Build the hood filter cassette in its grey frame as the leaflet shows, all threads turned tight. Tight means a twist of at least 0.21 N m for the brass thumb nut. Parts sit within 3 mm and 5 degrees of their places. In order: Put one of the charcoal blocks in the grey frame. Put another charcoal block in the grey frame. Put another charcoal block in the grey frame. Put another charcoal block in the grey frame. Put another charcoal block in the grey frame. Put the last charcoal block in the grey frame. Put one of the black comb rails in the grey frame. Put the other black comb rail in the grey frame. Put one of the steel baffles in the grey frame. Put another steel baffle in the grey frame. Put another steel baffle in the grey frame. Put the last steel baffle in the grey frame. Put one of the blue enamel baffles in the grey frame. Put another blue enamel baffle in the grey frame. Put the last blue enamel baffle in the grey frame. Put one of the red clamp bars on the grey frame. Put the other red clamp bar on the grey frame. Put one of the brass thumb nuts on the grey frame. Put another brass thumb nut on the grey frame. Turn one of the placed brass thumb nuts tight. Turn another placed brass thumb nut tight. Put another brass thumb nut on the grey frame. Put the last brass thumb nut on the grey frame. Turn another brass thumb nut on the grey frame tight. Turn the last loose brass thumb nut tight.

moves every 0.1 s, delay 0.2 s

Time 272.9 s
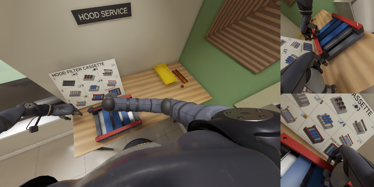C558 R451655325502600504461497592009t517530607i518562609m506545563r490543556l478542551e540617302 L394653299500600500408500461040t515491624i515416626m506456574r490460566l479461560e366564226 E482558

hold
R500501500500500501500
R501501500500500501500
hold
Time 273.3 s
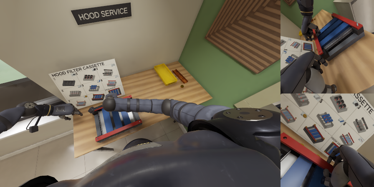C558 R450656325500600503461497592009t517530607i518562609m506545563r490543556l478542551e541617302 L394653299500600500408500461040t515491624i515416626m506456574r490460566l479461560e366564226 E482558

R500499499499501501500
R500500499
R500500499500500501500
R501501500500499501500
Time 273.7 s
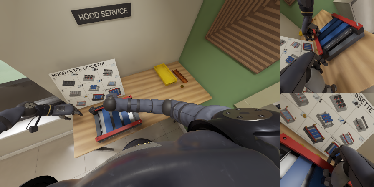C558 R450657325499600503462497593009t517530607i518562609m506545563r490543556l478542551e541618301 L394653299500600500408500461040t515491624i515416626m506456574r490460566l479461560e366564226 E482558

hold
hold
hold
R499500500
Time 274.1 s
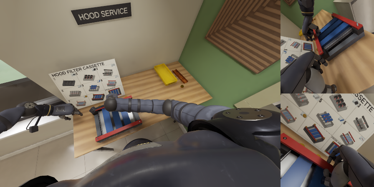C558 R451657325498600502461497592009t517530607i518562609m506545563r490543556l478542551e542618301 L394653299500600500408500461040t515491624i515416626m506456574r490460566l479461560e366564226 E482558

R499502500
R500503500
R500503500
R501502501501501500500
hold
